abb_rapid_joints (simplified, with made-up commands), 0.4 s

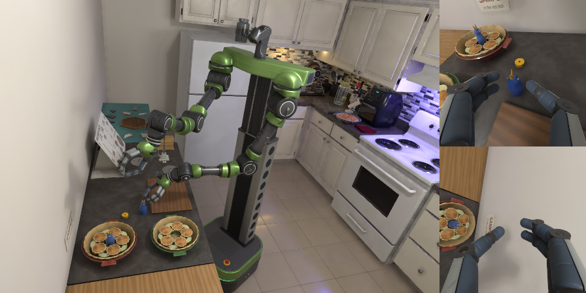R joints -23 63 54 -6 -96 23, 865 49 1282, 88 1 -48, 48 -6 87, 26, tips 0 -22 145, 12 21 147, -12 21 146. L joints -31 14 78 27 -42 69, 659 -98 950, 83 -5 -55, -22 -95 -24, 44, tips 0 31 145, 12 -30 146, -12 -30 147. Torso joints 729. Camera 1327 875 1916, -68 -56 -47, -68 72 13
T_ROB_R: MoveAbsJ [-23.1,62.5,54.4,-5.9,-96.2,23.2], v10, fine, tool0;
T_ROB_R: g_MoveTo 26.3;
T_ROB_R: Set_thumb [0.0,-22.5,145.2];
T_ROB_R: Set_index [11.5,21.0,146.8];
T_ROB_R: Set_middle [-11.5,20.8,146.3];
T_ROB_L: MoveAbsJ [-30.7,13.9,78.3,26.8,-42.2,68.6], v10, fine, tool0;
T_ROB_L: g_MoveTo 44.2;
T_ROB_L: Set_thumb [0.0,31.3,145.4];
T_ROB_L: Set_index [11.5,-29.8,146.2];
T_ROB_L: Set_middle [-11.5,-30.2,146.6];
Set_torso [728.8];

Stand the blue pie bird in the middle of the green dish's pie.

T_ROB_R: MoveAbsJ [-23.1,62.6,54.3,-5.9,-96.1,23.2], v10, fine, tool0;
T_ROB_R: g_MoveTo 26.8;
T_ROB_R: Set_thumb [0.0,-23.0,145.3];
T_ROB_R: Set_index [11.5,21.6,146.6];
T_ROB_R: Set_middle [-11.5,20.9,146.2];
T_ROB_L: MoveAbsJ [-30.0,16.4,72.4,29.5,-39.6,65.2], v60, fine, tool0;
T_ROB_L: g_MoveTo 39.6;
T_ROB_L: Set_thumb [0.0,27.3,145.4];
T_ROB_L: Set_index [11.5,-25.8,146.2];
T_ROB_L: Set_middle [-11.5,-26.2,146.6];
